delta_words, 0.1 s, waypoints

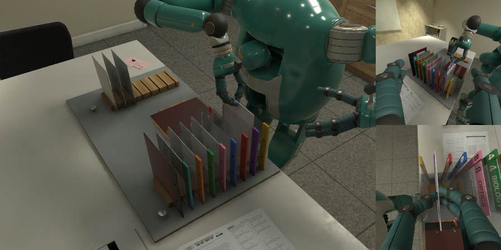R 143 676 860, 27 87 -42, -86 1 -52, 0, tips 0 -7 145, 12 6 146, -12 6 146. L 312 545 657, -87 27 40, 39 -9 91, 126, tips 0 75 145, 12 -74 147, -12 -74 147. Base. Camera 947, 0 67 74, 100 0 0

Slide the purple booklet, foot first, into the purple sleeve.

R right 2 down 18 away 1t500498500i500502500m500502500 L right 0 tipaway 0 B500500500
